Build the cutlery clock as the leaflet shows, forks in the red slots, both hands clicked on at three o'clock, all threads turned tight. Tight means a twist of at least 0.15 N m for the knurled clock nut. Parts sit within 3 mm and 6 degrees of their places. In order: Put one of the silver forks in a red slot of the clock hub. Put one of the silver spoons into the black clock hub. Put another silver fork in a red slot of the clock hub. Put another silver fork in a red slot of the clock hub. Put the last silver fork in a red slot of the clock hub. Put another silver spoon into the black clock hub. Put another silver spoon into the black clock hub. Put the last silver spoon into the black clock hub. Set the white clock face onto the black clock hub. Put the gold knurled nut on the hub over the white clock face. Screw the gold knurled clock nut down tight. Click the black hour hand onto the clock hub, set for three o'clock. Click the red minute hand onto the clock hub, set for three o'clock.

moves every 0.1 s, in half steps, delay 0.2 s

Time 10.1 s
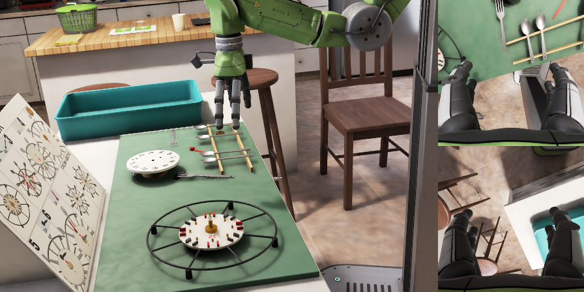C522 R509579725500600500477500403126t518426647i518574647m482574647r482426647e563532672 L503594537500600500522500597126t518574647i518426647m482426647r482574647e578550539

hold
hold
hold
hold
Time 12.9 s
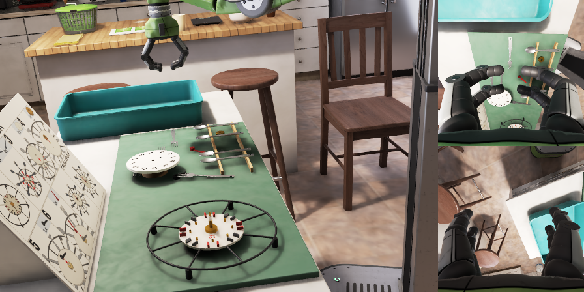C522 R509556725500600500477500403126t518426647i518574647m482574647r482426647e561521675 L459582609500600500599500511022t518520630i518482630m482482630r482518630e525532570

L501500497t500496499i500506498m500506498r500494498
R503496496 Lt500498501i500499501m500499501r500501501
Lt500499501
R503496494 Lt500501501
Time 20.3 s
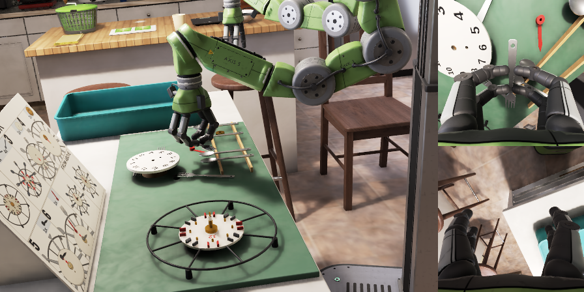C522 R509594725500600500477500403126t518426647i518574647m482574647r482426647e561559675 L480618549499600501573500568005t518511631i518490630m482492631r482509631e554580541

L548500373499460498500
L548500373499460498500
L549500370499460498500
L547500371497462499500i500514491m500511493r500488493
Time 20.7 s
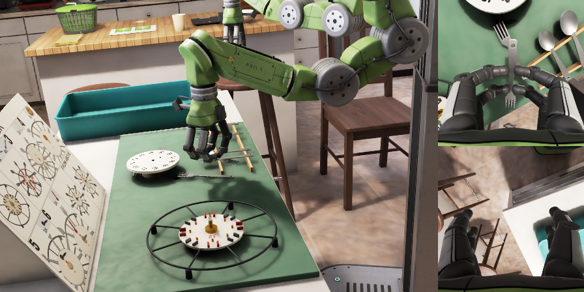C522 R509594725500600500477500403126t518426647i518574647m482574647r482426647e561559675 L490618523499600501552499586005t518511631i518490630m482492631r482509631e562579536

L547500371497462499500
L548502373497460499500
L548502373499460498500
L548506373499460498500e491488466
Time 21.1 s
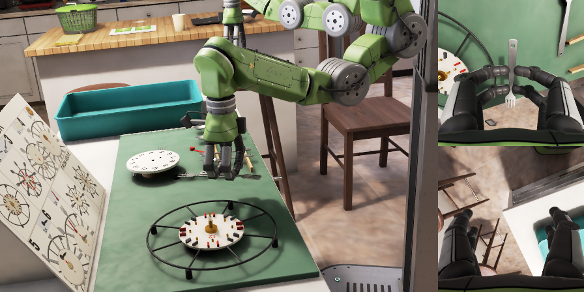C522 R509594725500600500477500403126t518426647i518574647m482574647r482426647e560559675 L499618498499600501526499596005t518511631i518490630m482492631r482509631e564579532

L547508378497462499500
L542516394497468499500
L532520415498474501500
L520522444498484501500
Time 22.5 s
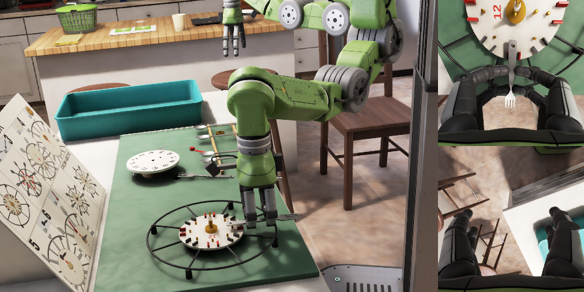C522 R509594725500600500477500403126t518426647i518574647m482574647r482426647e560559675 L511625466500600500492500600005t518511631i518490630m482492631r482509631e562579521

L503502501
L501504502
L500506500
L502506499
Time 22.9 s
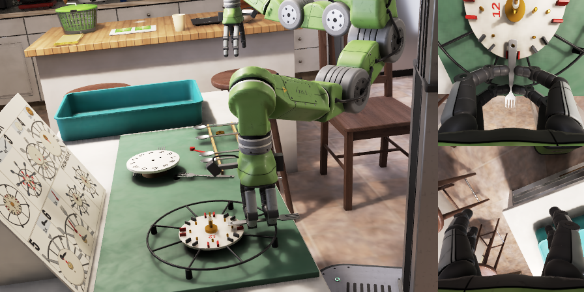C522 R509594725500600500477500403126t518426647i518574647m482574647r482426647e560559675 L511626467500600499491501600005t518511631i518490630m482492631r482509631e563580522

L502506499t500491494i500515490m500511494
L502508499
L502506499
L502502499
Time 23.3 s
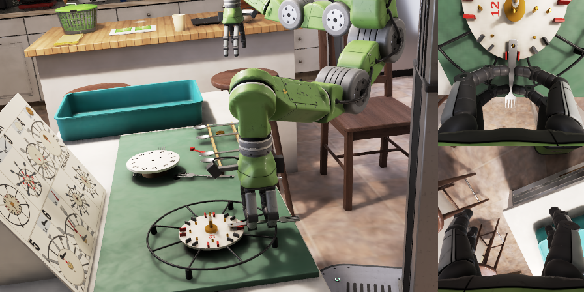C522 R509594725500600500477500403126t518426647i518574647m482574647r482426647e560559675 L511627467500600499491501600005t518511631i518490630m482492631r482509631e563581522

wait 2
L502500499502498499500t500495497i500508495m500506497r500494497
L502500499502496499500t500501500i500501500m500501500r500499500
Li500499500m500499500r500501500
Lt500502500i500498500m500498500r500502500
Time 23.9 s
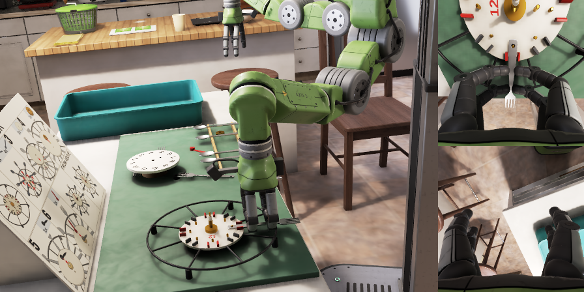C522 R509594725500600500477500403126t518426647i518574647m482574647r482426647e560559675 L511628467500600500491500600005t518512631i518490630m482492631r482509631e562580522

Lt500503500i500497500m500497500r500503500
Lt500503500i500496500m500496500r500504500
Lt500506500i500493500m500491500r500508500
Lt500504500
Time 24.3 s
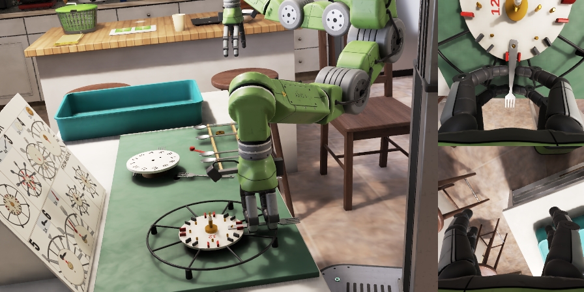C522 R509594725500600500477500403126t518426647i518574647m482574647r482426647e560559675 L511628467500600500490500599010t518514631i518488630m482490631r482511631e562580522

hold
L503496501
Lm500500499r500501499
Lr500500499
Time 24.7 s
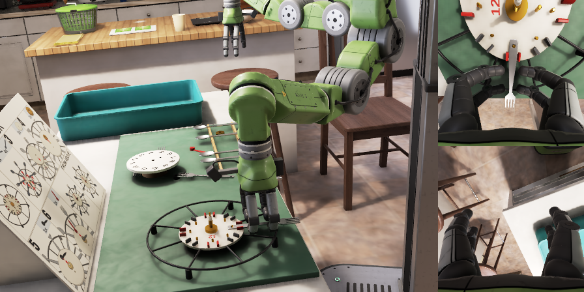C522 R509594725500600500477500403126t518426647i518574647m482574647r482426647e560559675 L511628467500600500490500599020t518519631i518482630m482482631r482518631e562580522

hold
hold
L502486499
L499470503501504502500
L486454525501518502500
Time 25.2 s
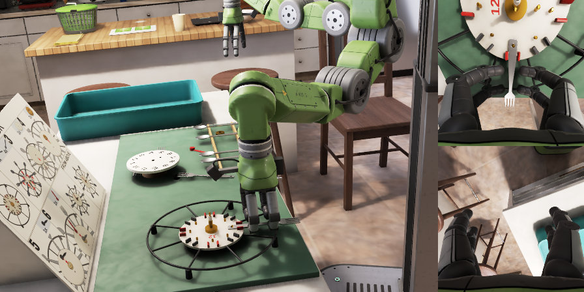C522 R509594725500600500477500403126t518426647i518574647m482574647r482426647e560559675 L512627467500600500490500599021t518519631i518482630m482482630r482518630e562580522

L472452551500538500500
L455458582500562500500
L444470609500580500500
L442482626500590500500
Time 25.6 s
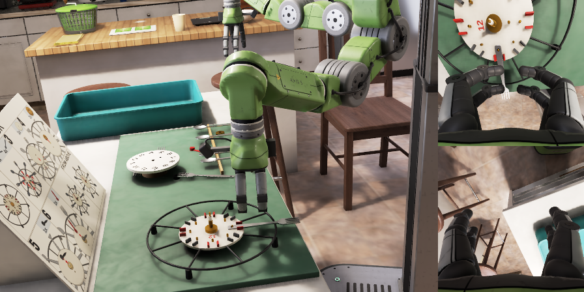C522 R509594725500600500477500403126t518426647i518574647m482574647r482426647e560559675 L506618476500600500515500599021t518519631i518482630m482482630r482518630e562576525

L446492630502594499500
L453498633502596499500
L458498635503598501500
L465500636503598501500
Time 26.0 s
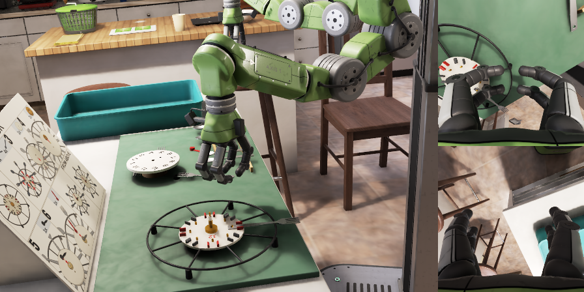C522 R509594725500600500477500403126t518426647i518574647m482574647r482426647e560559675 L495615502500600499572501570021t518519631i518482630m482482630r482518630e562576532

L472500639502600499500
L479500640502600499500
L486500641503600501500
L495500641504600500500
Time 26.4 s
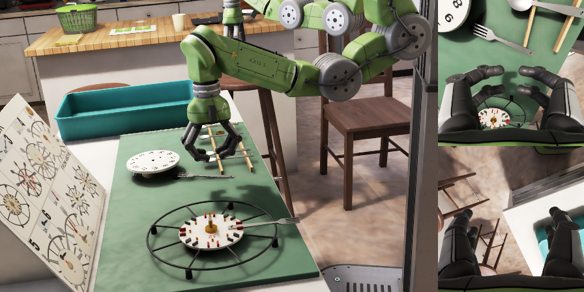C522 R509594725500600500477500403126t518426647i518574647m482574647r482426647e561559675 L488615531500600499600500507021t518519631i518482630m482482630r482518630e561577538

L502500641502600499500
L509500642502598499500
L515502641502598499500
L522506640502596499500
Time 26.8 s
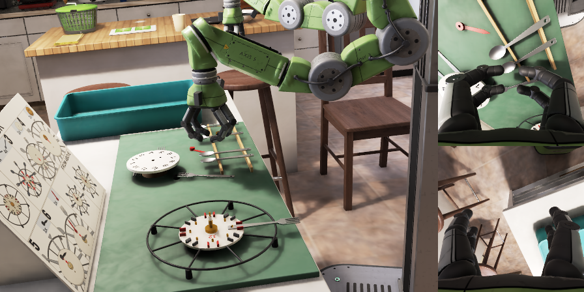C522 R509594725500600500477500403126t518426647i518574647m482574647r482426647e561559675 L488615559500600499581499441021t518519631i518482630m482482630r482518630e559578543

L525510634503592501500
L527516615504578500500
L525522591502562499500
L518524556502540499500
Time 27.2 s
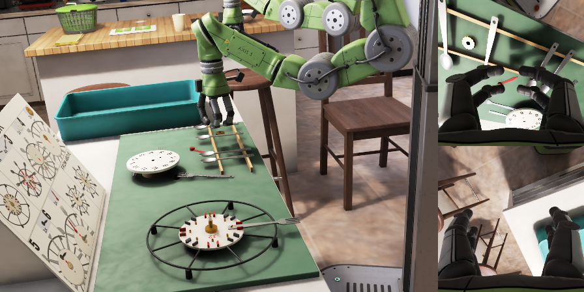C522 R509594725500600500477500403126t518426647i518574647m482574647r482426647e561559675 L492617586499600499530499405021t518519631i518482630m482482630r482518630e556580551

L510522528503522501500
L504514507503508501500
hold
hold
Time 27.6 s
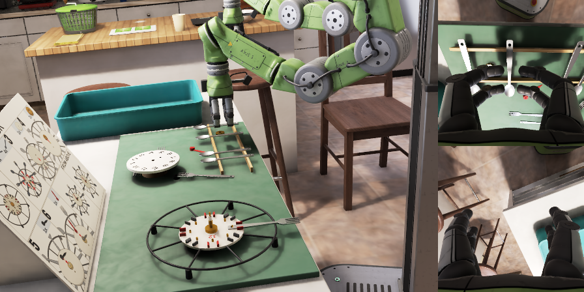C522 R509594725500600500477500403126t518426647i518574647m482574647r482426647e561559675 L495622595500600500510500401021t518519631i518482630m482482630r482518630e556583554

hold
L500506500
L498516501502498499500
L497528499e497508499
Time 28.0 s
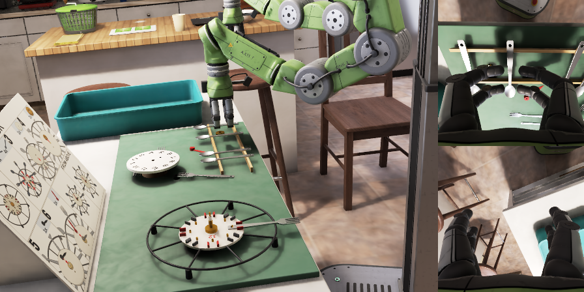C522 R509594725500600500477500403126t518426647i518574647m482574647r482426647e561559675 L495622595500600500510500401021t518519631i518482630m482482630r482518630e556583554

L497534499500498500500e501508497
L501530497500498500500
L501518497
L501508497
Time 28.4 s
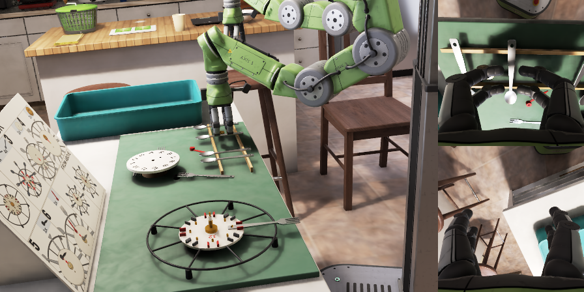C522 R509594725500600500477500403126t518426647i518574647m482574647r482426647e561559675 L494628595500600500512500401021t518519631i518482630m482482630r482518630e556585554

hold
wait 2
Lt500495500i500505500m500505500r500495500
hold
Lt500495500r500495500
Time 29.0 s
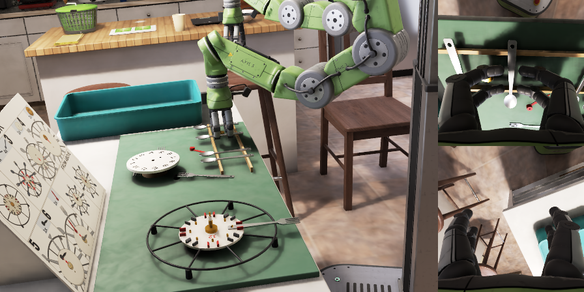C522 R509594725500600500477500403126t518426647i518574647m482574647r482426647e561559675 L494630595500600500512500401021t518519631i518482630m482482630r482518630e556586553

Lt500497500i500505500m500505500r500495500
Lt500497500i500505500m500505500r500495500
Lt500497500i500505500r500495500
Lt500496500i500505500m500505500r500495500
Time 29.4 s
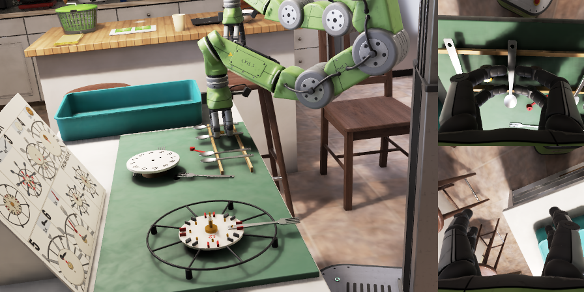C522 R509594725500600500477500403126t518426647i518574647m482574647r482426647e561559675 L494629595500600500512500401009t518513631i518488630m482488630r482512631e556586553

Lt500501500i500499500m500505500r500495500
Lt500500499i500502499m500501500r500499499
Lt500497497i500506496m500505496r500494496
Lt500496497i500507496m500506496
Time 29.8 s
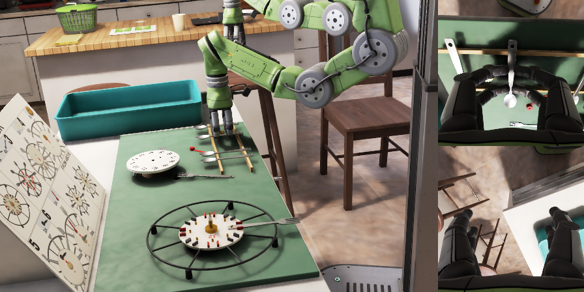C522 R509594725500600500477500403126t518426647i518574647m482574647r482426647e561559675 L494629595500600501512501401006t518512631i518489631m482491631r482509632e556586553

Lt500495498i500507496r500493496
Li500508496m500507496r500492496
Lt500494497i500509495m500508495r500491495
Li500510494m500509494r500490494
L501492497
L503478496t500493496i500512494m500511494r500489493
L498462483500502500500
